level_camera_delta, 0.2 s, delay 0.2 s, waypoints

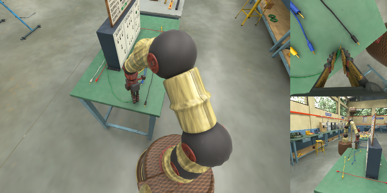R -73 761 447, 2 99 -15, 58 -14 -80, 21. Base. Head -17 58. Camera 787, 0 85 53, 100 0 0

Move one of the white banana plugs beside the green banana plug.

R462452522499533502521 B500501500
